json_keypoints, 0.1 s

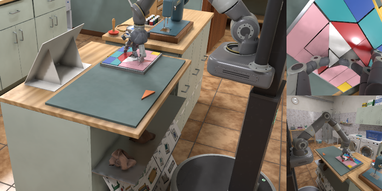R 618 -51 39, 3 -5 -100, 79 -61 5, 24, tips 0 -25 158, 30 113 166, 0 23 160, -30 113 166. Base. Camera -215 1496 756, 40 -78 -48, -88 -48 5
{"arm": {"points": [614.6, -45.6, 158.6, 600.6, -37.5, 37.6, 635.6, -64.6, 39.9], "thumb": [0.0, -25.0, 157.7], "index": [30.3, 112.9, 166.0], "middle": [0.0, 22.7, 160.0], "ring": [-30.3, 113.1, 165.8]}, "base": [0.0, 0.0, 0.000]}

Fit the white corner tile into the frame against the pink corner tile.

{"arm": {"points": [614.4, -43.2, 158.5, 601.9, -36.3, 37.6, 634.1, -61.2, 39.7], "thumb": [0.0, -23.5, 157.2], "index": [30.3, 113.4, 165.2], "middle": [0.0, 20.4, 159.2], "ring": [-30.3, 113.0, 165.9]}, "base": [0.1, 0.0, 0.000]}
